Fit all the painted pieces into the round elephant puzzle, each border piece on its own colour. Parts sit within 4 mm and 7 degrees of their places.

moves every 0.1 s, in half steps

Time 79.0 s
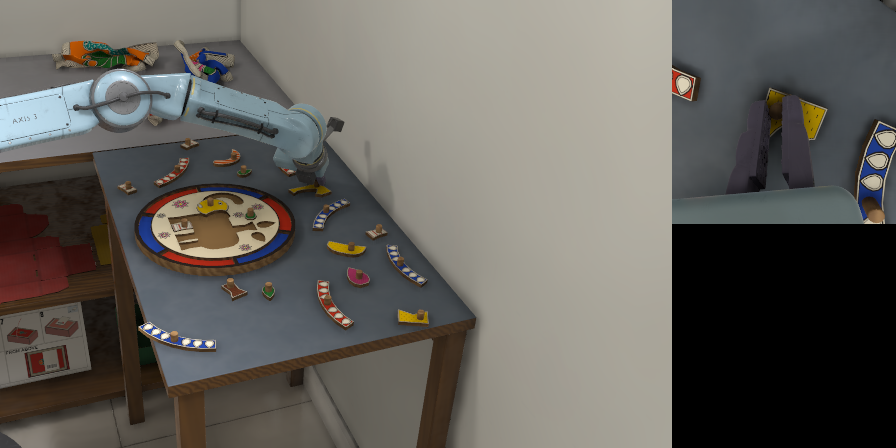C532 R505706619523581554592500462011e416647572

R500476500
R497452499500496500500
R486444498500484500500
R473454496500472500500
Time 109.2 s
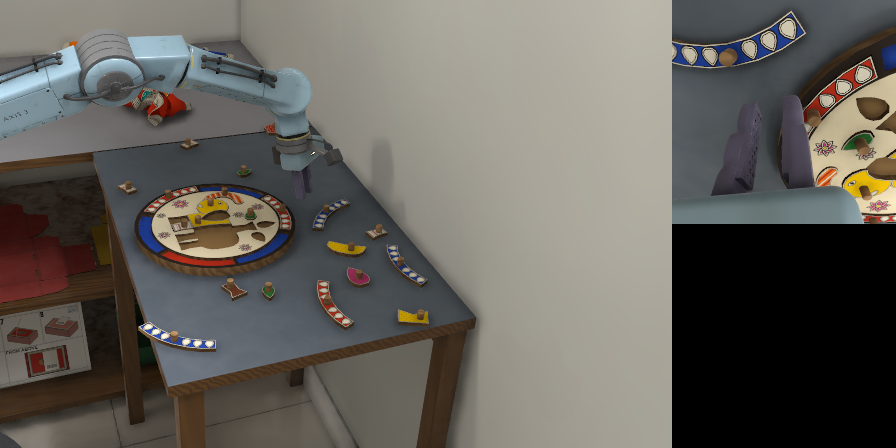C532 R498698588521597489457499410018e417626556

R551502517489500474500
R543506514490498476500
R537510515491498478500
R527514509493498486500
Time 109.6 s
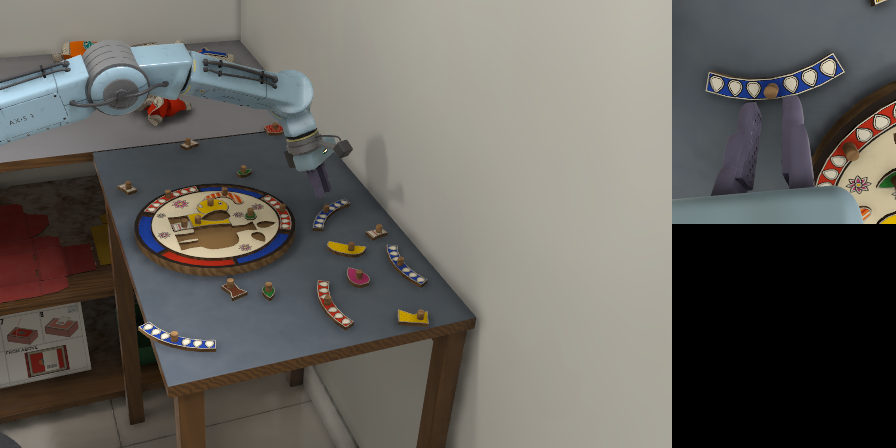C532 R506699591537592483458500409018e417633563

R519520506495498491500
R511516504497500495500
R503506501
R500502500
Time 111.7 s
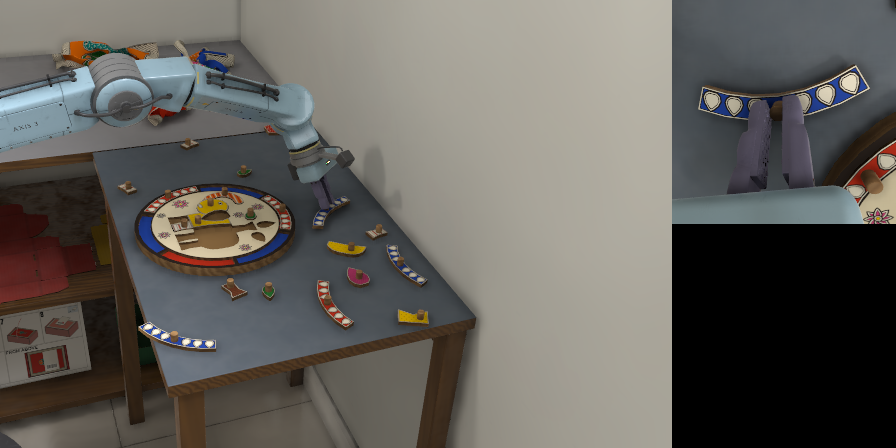C532 R508703591539590481458500409010e418639565

R480446505500514500500
R462454510500528500500
R451472514500534500500
R448490513500536500500
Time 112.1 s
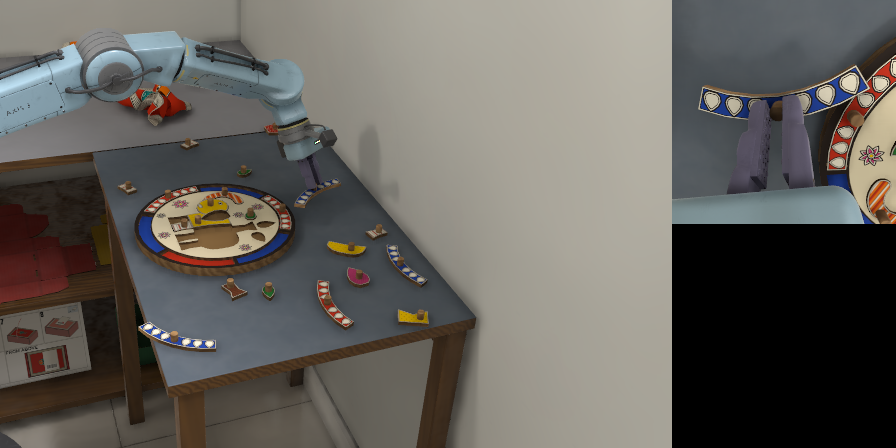C532 R500695593535590475440501420010e414629568

R447500515498538501500
R449500514498538501500
R449500514500536500500
R449500514500536500500
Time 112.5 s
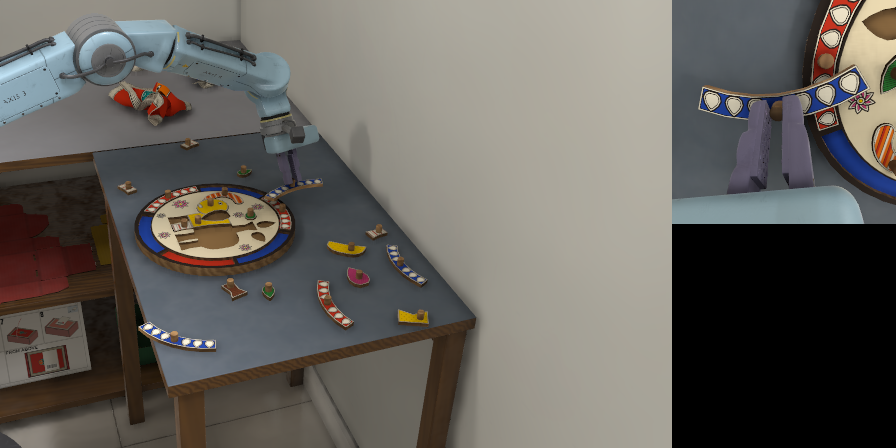C532 R489695597526590466420501440010e409625574

R447500515501536502500
R449500514501538502500
R449500514500538500500
R447500515498538501500
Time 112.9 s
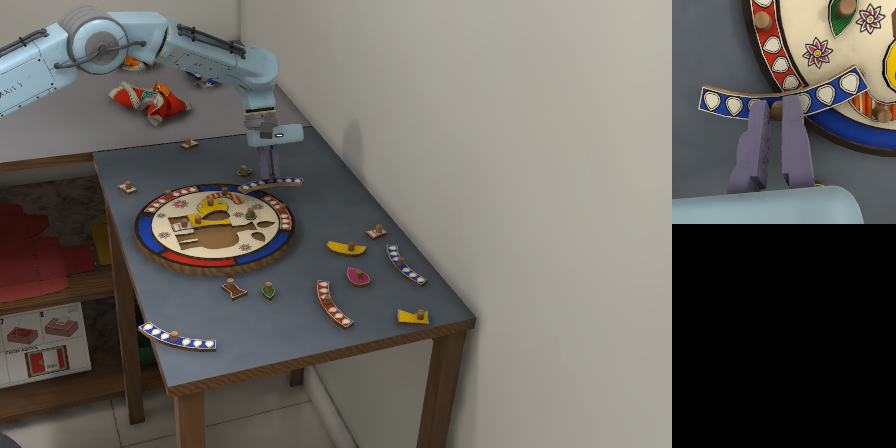C532 R477696600516590460407500464010e405623578

R449500514498536501500
R449500514500536500500
R449500514500536500500
R451500514500536500500
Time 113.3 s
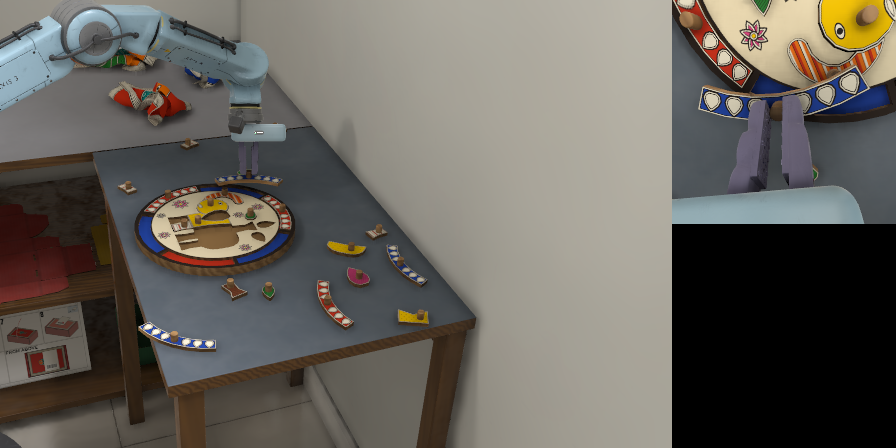C532 R466695603504590457400501491010e402620582

R458504514500530500500
R465510511500526500500
R475520508501518502500
R487526505501508502500
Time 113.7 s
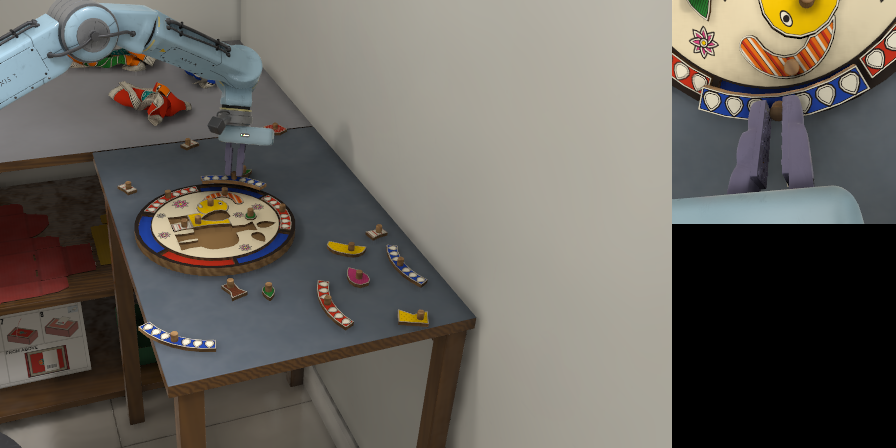C532 R460699605497591458400500508010e400620584

R495520503500504500500
R498510501
hold
R500502500
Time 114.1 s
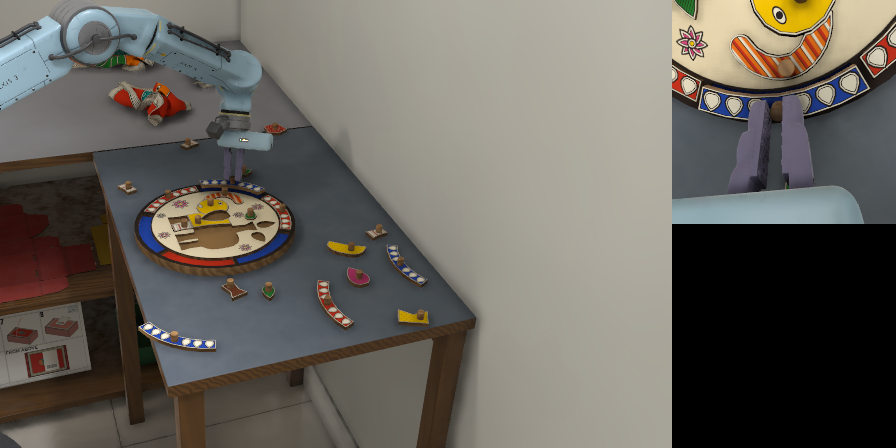C532 R459701605496591458400500509010e400621584

hold
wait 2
R502502499
R502506499
R500510500
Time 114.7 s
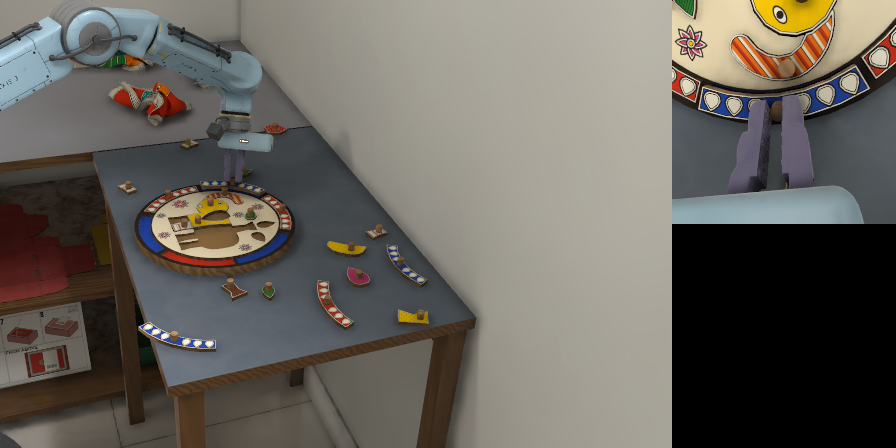C532 R460701605496591458400500509010e401622584

R498512501
R500510500
R500506500
hold
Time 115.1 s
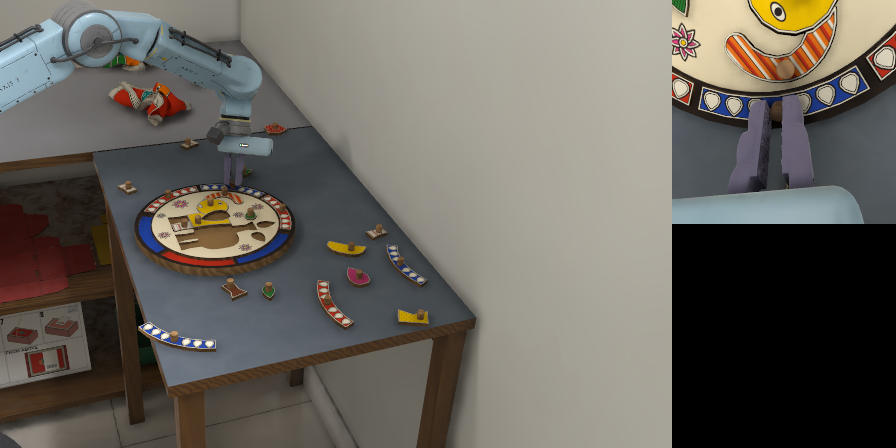C532 R459703605496591458400500509010e401623585

hold
R500500500500498500510
R500500500500498500508
R500500500500500500500
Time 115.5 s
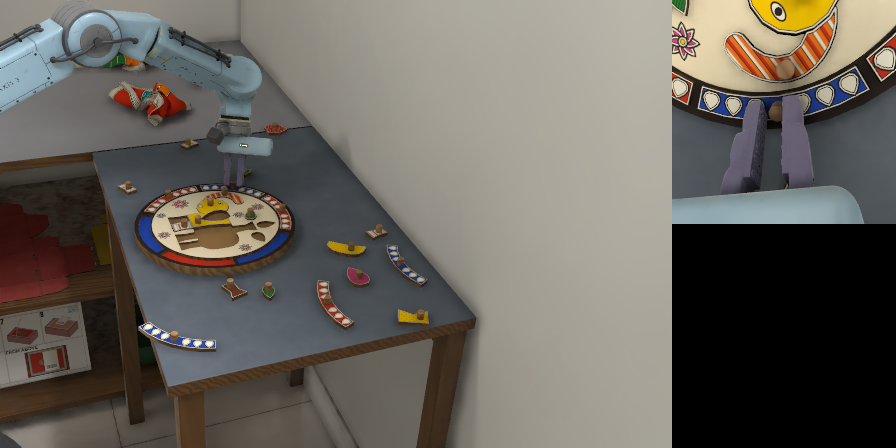C532 R459704605497591458400500508018e401623585

hold
hold
hold
R499482503
R498466510504500500500
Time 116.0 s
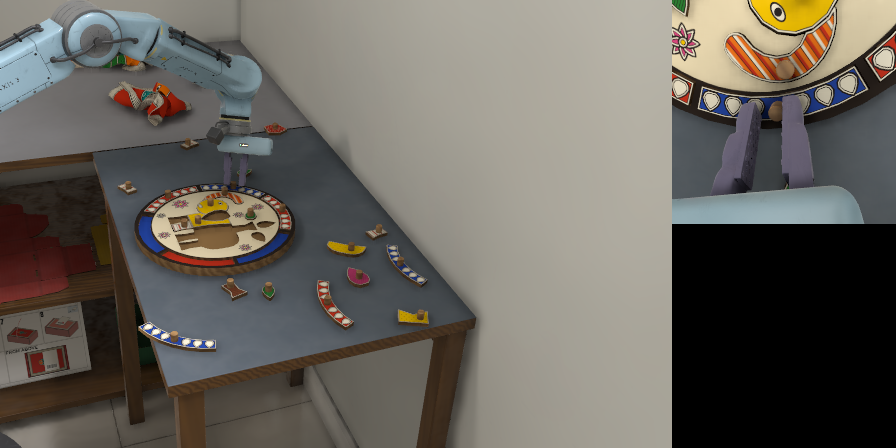C532 R459702605496591458400500509018e401622585

R503468532517498498500
R508484556530498496500
R510494569537498497500
R510498569537498497500
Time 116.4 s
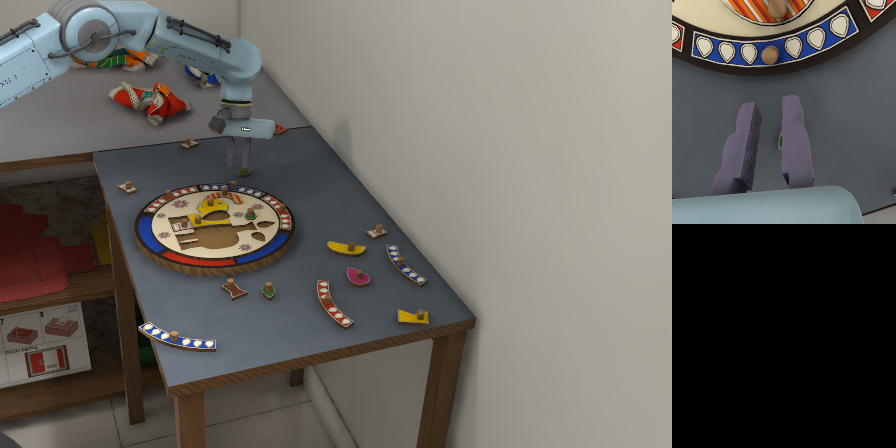C532 R460698616499597476400500507018e401619582

R509506563532498497500
R508512556529498499500
R506522539521498498500
R504528525515500499500
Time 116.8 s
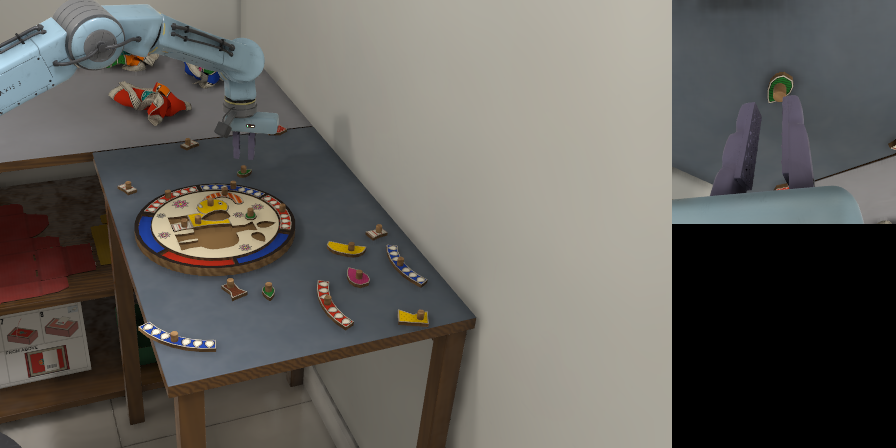C532 R462700628501600496400501506018e403622581

R499522512
hold
R500502500
hold
hold
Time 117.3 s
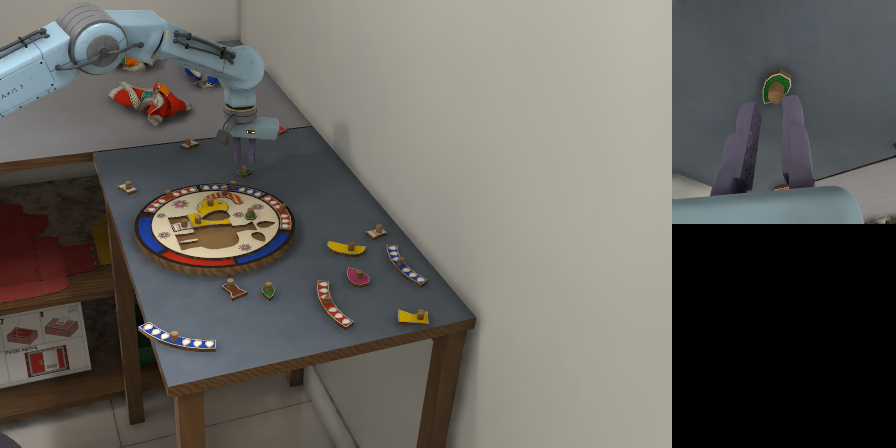C532 R462703630500600499400501506018e404623581

hold
R501516497
R501530497
R502526499501500502500
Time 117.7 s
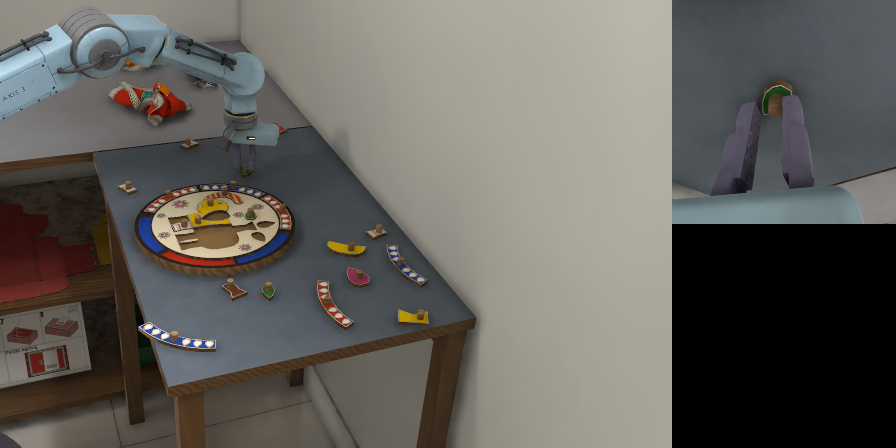C532 R462707629500600499400500506018e405625581

R500512500
R500504500
hold
R500500500500500500482
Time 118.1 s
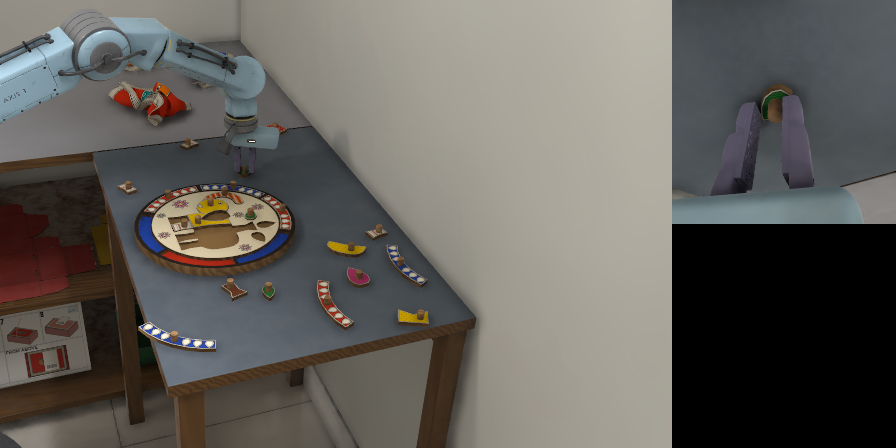C532 R462708629500600500400500506018e405626581

hold
hold
hold
hold
hold
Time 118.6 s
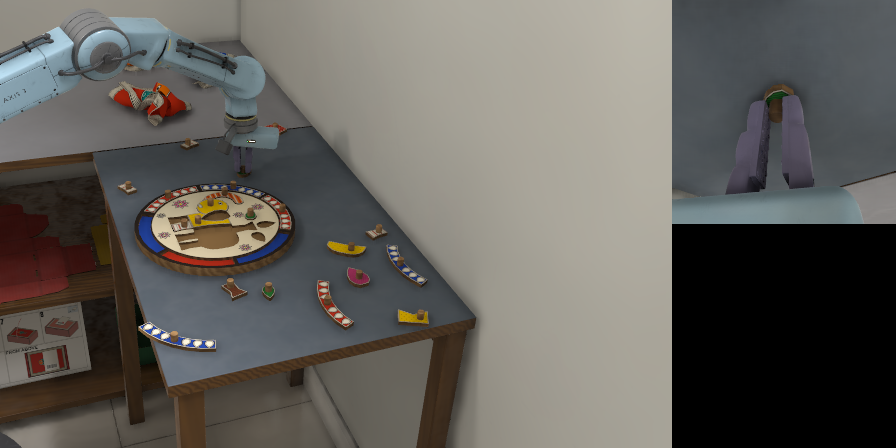C532 R462708629500600500400500506011e405626581

R500480500
R502458495
R509446473500504500500
R515452445500510500500
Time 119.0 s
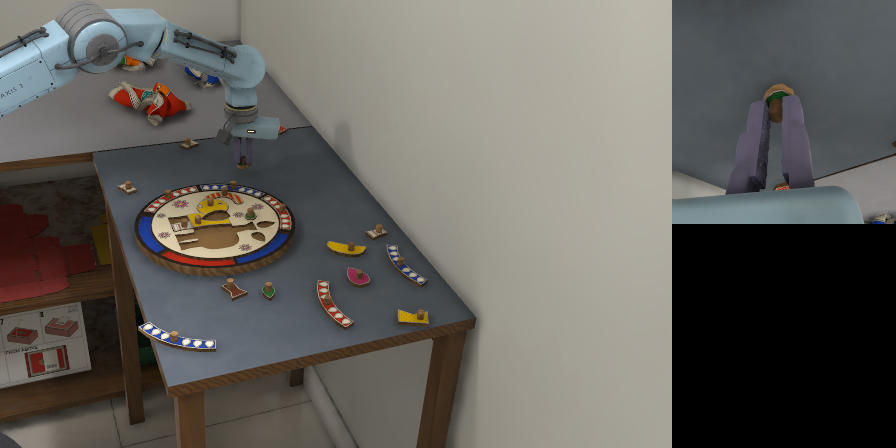C532 R463701627500600500400500507011e404621579

R521468422500514500500
R524484410500514500500
R526496406498516501500
R526500406498516501500
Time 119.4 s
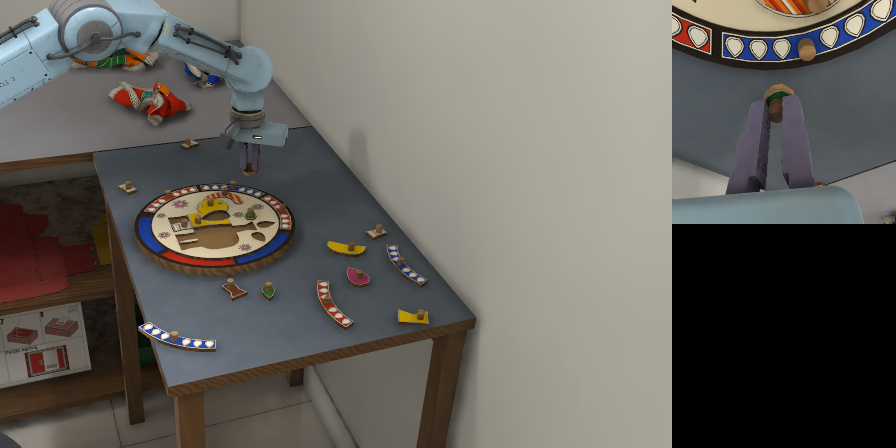C532 R468696608500600499402500518011e406612568

R525500407500516500500
R525500402500516500500
R525500407500516500500
R523502417500514500500
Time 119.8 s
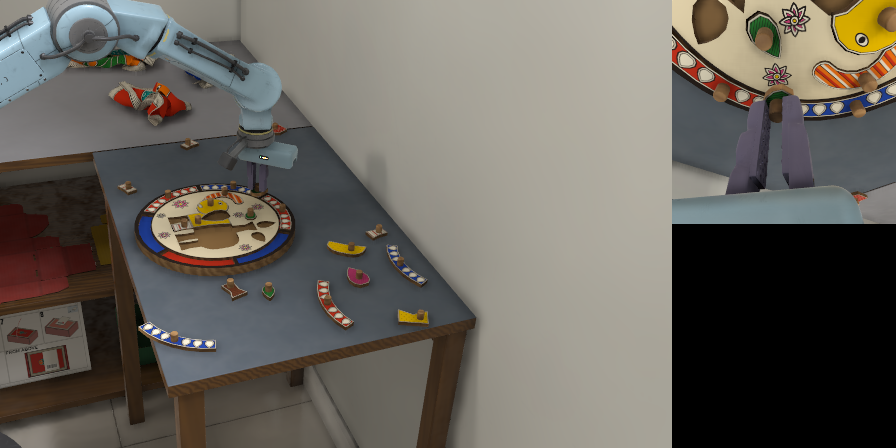C532 R474696588500600500405500530011e408608557

R521506427500512500500
R517510436500510500500
R511520461500506500500
R506526481500504500500
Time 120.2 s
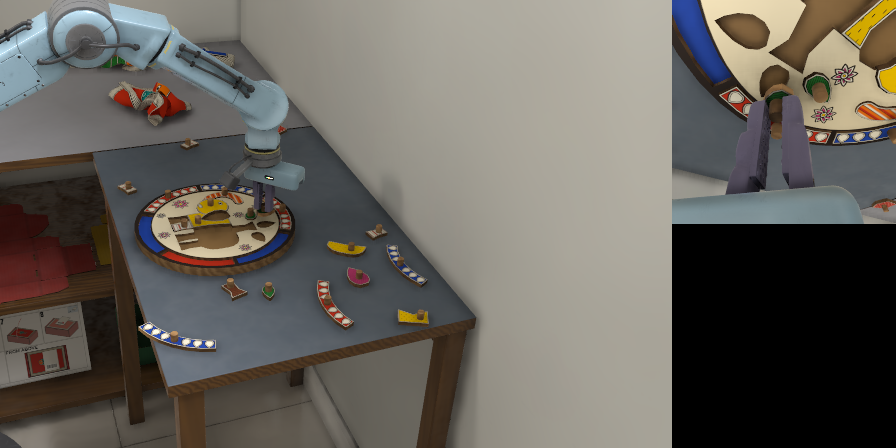C532 R477699574500600500407500537011e411609550

R502522495
hold
R498502501
hold
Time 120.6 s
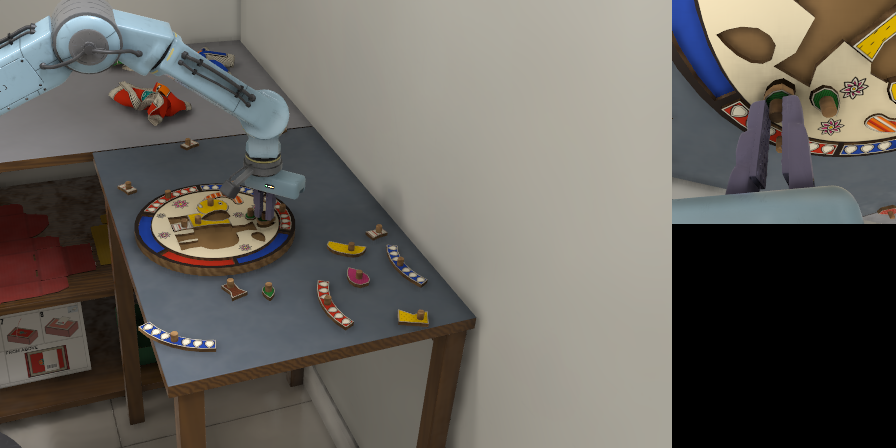C532 R478702573500600500407500538011e412610549

R501500502
hold
hold
hold
R500504500
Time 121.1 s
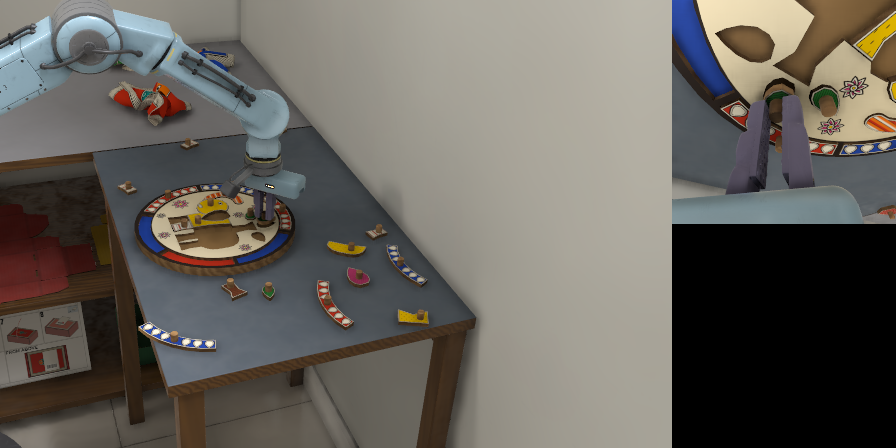C532 R478702574500600500407500538011e412610550

R500508500
R498510501
R498512501
R500510500
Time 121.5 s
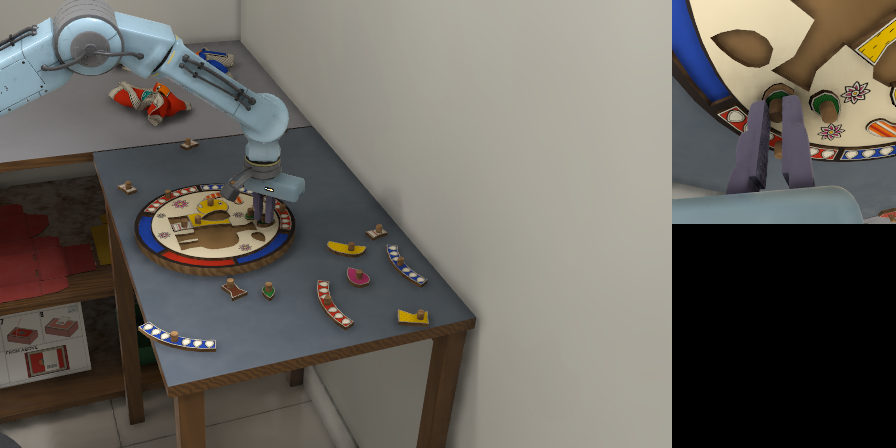C532 R477704574500600500407500538011e412611550

R500506500
hold
hold
hold
R500500500500500500510
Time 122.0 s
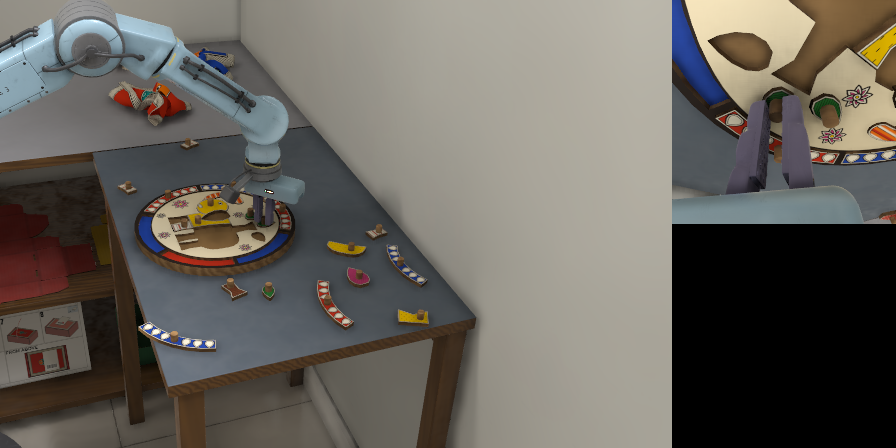C532 R477705574500600500407500538011e412611550

R500500500500500500507
hold
hold
hold
hold
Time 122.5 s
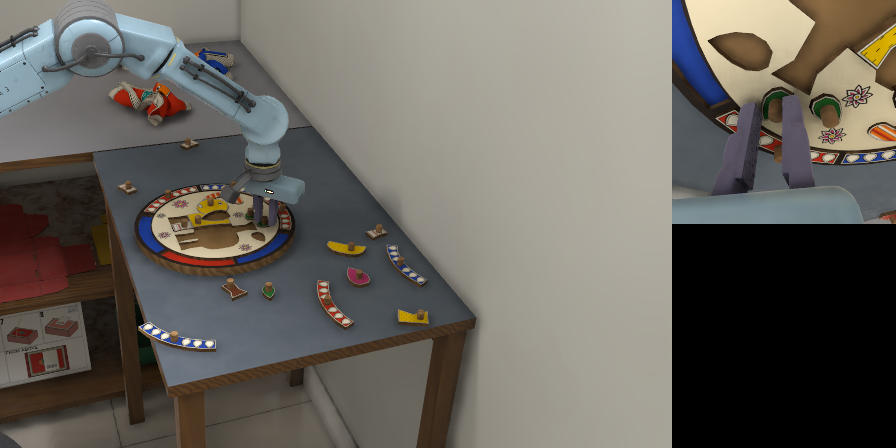C532 R477705574500600500407500538018e412611550

R499482498
R499466489500502500500
R503468453500510500500
R510482417500516500500
